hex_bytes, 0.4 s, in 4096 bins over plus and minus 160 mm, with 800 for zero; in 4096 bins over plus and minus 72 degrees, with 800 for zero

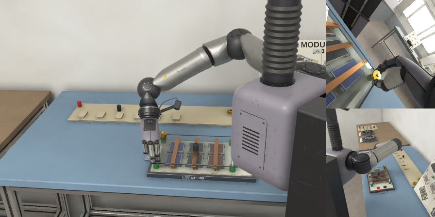R -54 640 957, 0 100 -4, -2 -4 -100, 18, tips 9 23 104, 19 54 105, 7 53 105, -8 36 47. Base. Camera 694, -2 45 89, 100 5 0

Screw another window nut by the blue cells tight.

7FF7F57FC7FE8096C7C337576498C381E8FF8658238D085B800800800800800800
